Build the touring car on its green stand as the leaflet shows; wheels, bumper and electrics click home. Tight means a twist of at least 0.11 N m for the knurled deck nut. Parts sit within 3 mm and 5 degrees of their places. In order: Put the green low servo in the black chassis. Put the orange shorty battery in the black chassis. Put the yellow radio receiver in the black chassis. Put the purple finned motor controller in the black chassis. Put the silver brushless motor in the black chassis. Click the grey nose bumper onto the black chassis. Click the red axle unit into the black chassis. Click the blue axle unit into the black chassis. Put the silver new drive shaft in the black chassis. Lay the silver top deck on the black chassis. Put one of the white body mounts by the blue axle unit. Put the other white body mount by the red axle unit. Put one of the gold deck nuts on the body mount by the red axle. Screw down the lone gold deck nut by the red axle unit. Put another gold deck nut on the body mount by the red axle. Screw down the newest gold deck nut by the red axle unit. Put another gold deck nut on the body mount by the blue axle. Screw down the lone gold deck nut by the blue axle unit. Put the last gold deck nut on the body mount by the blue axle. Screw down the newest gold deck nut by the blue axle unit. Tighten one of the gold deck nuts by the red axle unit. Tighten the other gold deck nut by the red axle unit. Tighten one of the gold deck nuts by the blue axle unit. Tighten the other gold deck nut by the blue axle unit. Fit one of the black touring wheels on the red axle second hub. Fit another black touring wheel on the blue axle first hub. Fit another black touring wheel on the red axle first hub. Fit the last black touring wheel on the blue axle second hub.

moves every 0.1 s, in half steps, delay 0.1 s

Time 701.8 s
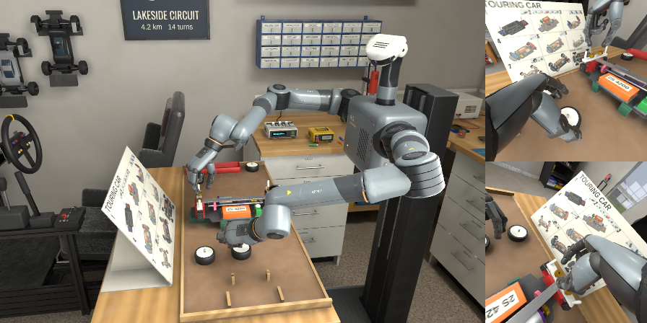C524 R463649512501600500421501439014t517525623i525568625m506544575r487540567e533594603 L497670471508582556599499488078t517501623i528406625m506406625r487460566e596592427

hold
R500502500
hold
hold
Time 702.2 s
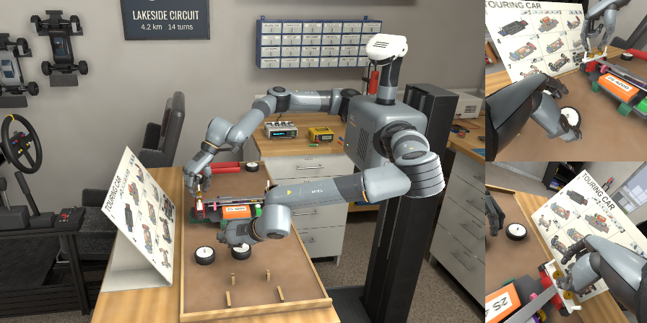C524 R461651512500600500422500437014t517525623i525568625m506544575r487540567e532595602 L497670472508582556599499488078t517501623i528406625m506406625r487460566e596591427

Rt500498501i500503501m500500502
Rt500489502i501514502m500502515
Rt500475501i503527501m500516536
Rt500468499i503530499m500548546
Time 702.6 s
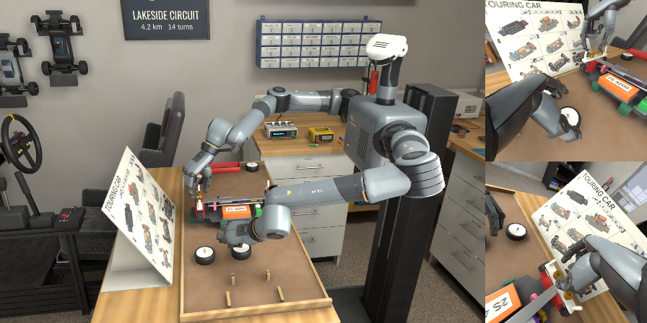C524 R462652512500600500422500437024t517519625i526576626m506544583r487540567e532595602 L497670471508582556599499488078t517501623i528406625m506406625r487460566e596591427

Rt500472497i502525497m500559534
Rm500544514
Rm500525501
hold
